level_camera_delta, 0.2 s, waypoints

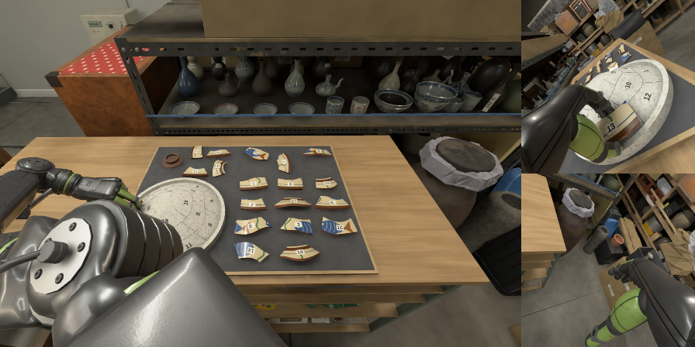R 471 229 -114, 0 100 0, 71 0 70, 96, tips 15 -12 123, 21 106 124, 4 106 125, -13 107 122, -28 104 102. L -377 533 364, 35 94 2, -94 35 -1, 42, tips 15 -16 124, 24 -72 125, 7 -73 125, -10 -43 56, -22 -42 51. Base. Head 46 46. Camera 592, 0 72 70, 100 0 0

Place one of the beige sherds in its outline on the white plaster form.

R500500500500500500500 L499501500500500500485t500490499i499504500m499504499r500500500l500500500 B500500500 E499500
